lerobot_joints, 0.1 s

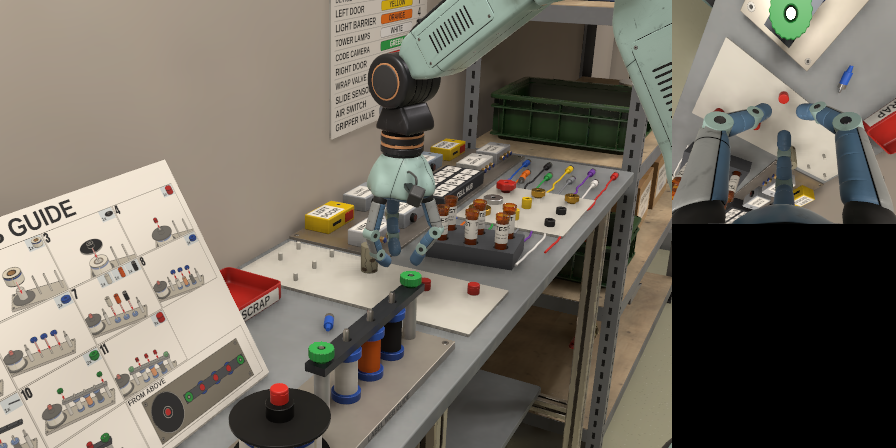R joints 13 12 105 3 53 -25, 425 -97 97, 0 1 -100, 99 17 0, 33, tips 0 -25 147, 21 12 146, -21 12 146. Torso joints 212. Base. Camera -57 858 543, 49 -80 -35, -85 -52 0
{"j1.pos": 13.0, "j2.pos": 12.1, "j3.pos": 105.4, "j4.pos": 3.5, "j5.pos": 53.0, "j6.pos": -24.7, "grip.pos": 23, "thumb_x.pos": 0.0, "thumb_y.pos": -24.7, "thumb_z.pos": 146.8, "index_x.pos": 21.2, "index_y.pos": 12.4, "index_z.pos": 146.2, "middle_x.pos": -20.7, "middle_y.pos": 12.2, "middle_z.pos": 146.2, "t1.pos": 211.8, "forward.pos": 0.0, "left.pos": 0.0, "turn_left.pos": 0.0}

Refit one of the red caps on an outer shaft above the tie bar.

{"j1.pos": 12.9, "j2.pos": 13.7, "j3.pos": 106.3, "j4.pos": 3.1, "j5.pos": 50.2, "j6.pos": -50.5, "grip.pos": 23, "thumb_x.pos": 0.0, "thumb_y.pos": -24.7, "thumb_z.pos": 146.1, "index_x.pos": 21.5, "index_y.pos": 12.6, "index_z.pos": 146.4, "middle_x.pos": -21.0, "middle_y.pos": 12.5, "middle_z.pos": 146.3, "t1.pos": 211.8, "forward.pos": 0.0, "left.pos": 0.0, "turn_left.pos": 0.0}
